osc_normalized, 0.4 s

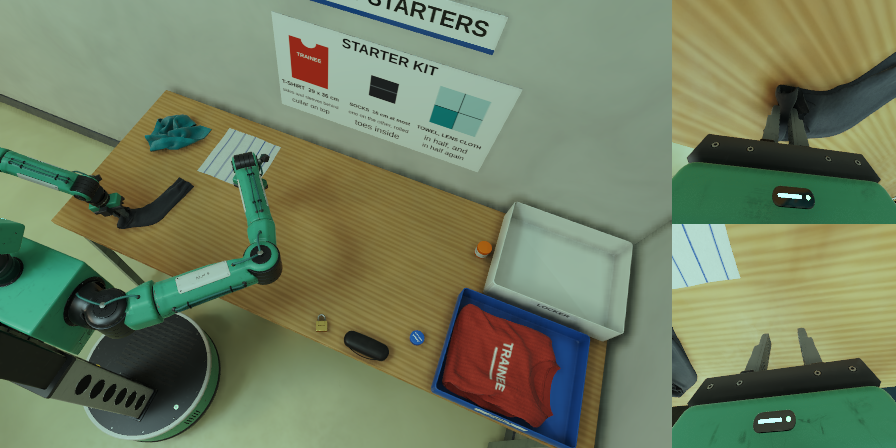R 652 -324 968, 1 1 -100, -3 -100 -1, 40. L 451 164 837, 11 -20 -97, 48 -85 22, 13. Base. Camera -31 -878 2303, 46 15 -88, 37 -93 3

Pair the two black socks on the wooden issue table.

[-0.001, 0.003, 0.002, 0.000, 0.000, 0.000, 0.27, 0.023, -0.035, 0.010, -0.106, -0.055, 0.000, 0.88, 0.000, 0.000, 0.000]
